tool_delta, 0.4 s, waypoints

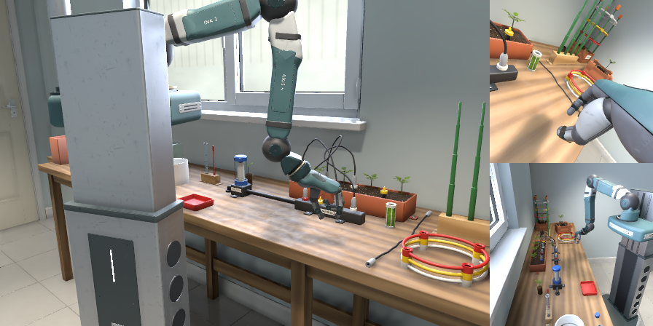R 221 368 968, 15 98 11, 94 -11 -32, 15, tips 15 26 124, 15 68 125, 7 43 74. Base. Camera 459, -1 22 98, 100 2 0

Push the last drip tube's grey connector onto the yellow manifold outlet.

R427582519501515544500t500500500i500500500m500500500 B500500500
